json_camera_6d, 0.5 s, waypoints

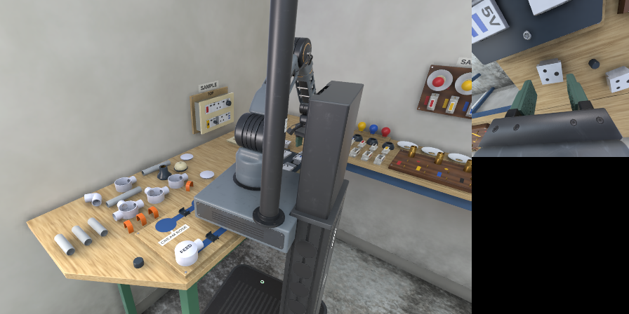R 325 -53 1303, 0 89 46, -66 -34 67, 54. Base. Camera 626, 0 -89 -46
{"arm": {"position": [0.325, -0.053, 1.303], "rotation": [-0.749, 0.303, -0.590, -0.663, -0.342, 0.666], "gripper": 0.054}, "base": [0.000, 0.000, 0.000]}

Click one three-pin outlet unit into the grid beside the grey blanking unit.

{"arm": {"position": [0.324, -0.019, 1.321], "rotation": [-0.742, 0.317, -0.591, -0.671, -0.346, 0.656], "gripper": 0.054}, "base": [0.000, 0.000, 0.001]}
